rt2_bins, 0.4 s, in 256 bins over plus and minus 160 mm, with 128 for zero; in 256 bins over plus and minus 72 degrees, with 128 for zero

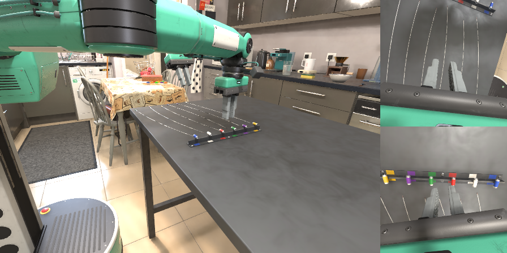R 685 -346 930, -1 0 -100, -94 -33 1, 19. L 629 -101 997, 15 -49 -86, -96 -29 0, 20. Camera 340 -855 1124, 35 86 -37, 93 -37 2

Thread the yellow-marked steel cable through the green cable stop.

0 123 183 96 128 128 133 211 118 176 141 128 128 128 209
